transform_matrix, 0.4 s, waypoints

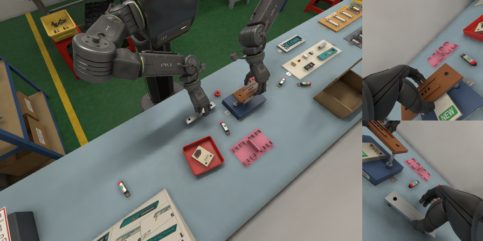R 463 -128 63, 0 1 -100, 100 -7 0, 40, tips 13 13 105, 20 66 105, 5 65 105, -8 34 56, -18 33 50. L 545 77 114, 1 0 -100, -100 9 -1, 45, tips 13 -9 104, 20 -67 105, 6 -67 105, -9 -36 47, -18 -36 43. Base. Camera 703 -424 675, -36 28 -89, 63 78 -1
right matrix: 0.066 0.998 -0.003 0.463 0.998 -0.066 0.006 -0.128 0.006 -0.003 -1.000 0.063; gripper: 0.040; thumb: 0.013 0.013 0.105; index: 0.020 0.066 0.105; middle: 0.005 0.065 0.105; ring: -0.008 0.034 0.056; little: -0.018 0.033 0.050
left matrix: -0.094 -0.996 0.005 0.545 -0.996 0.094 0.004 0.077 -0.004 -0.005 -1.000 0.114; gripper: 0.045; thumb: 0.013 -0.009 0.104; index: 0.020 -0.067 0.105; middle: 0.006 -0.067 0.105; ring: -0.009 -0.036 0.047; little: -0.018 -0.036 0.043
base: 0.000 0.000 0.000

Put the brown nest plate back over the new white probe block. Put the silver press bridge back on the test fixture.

right matrix: 0.066 0.998 -0.002 0.463 0.998 -0.066 0.005 -0.128 0.005 -0.002 -1.000 0.060; index: 0.020 0.065 0.105; ring: -0.008 0.034 0.055; little: -0.018 0.032 0.050
left matrix: -0.095 -0.995 0.006 0.544 -0.995 0.095 0.003 0.077 -0.003 -0.006 -1.000 0.115; gripper: 0.030; thumb: 0.012 -0.024 0.103; index: 0.019 -0.060 0.105; middle: 0.005 -0.058 0.103; ring: -0.009 -0.036 0.046
